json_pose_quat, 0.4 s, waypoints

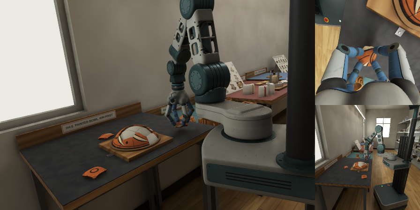R 386 -248 54, 3 -3 -100, 75 -66 4, 38, tips 0 -27 156, 34 0 156, 0 30 156, -34 0 157. Base. Camera -5 677 371, 47 -86 -22, -88 -46 -11
{"arm": {"position": [0.386, -0.248, 0.054], "rotation": [0.020, 0.910, 0.413, 0.006], "gripper": 0.038, "thumb": [0.000, -0.027, 0.156], "index": [0.034, 0.000, 0.156], "middle": [0.000, 0.030, 0.156], "ring": [-0.034, 0.000, 0.157]}, "base": [0.000, 0.000, 0.000]}

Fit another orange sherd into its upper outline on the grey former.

{"arm": {"position": [0.386, -0.248, 0.062], "rotation": [0.019, 0.908, 0.418, 0.006], "gripper": 0.023, "thumb": [0.000, -0.019, 0.152], "index": [0.017, 0.000, 0.150], "middle": [0.000, 0.012, 0.149], "ring": [-0.017, 0.000, 0.150]}}
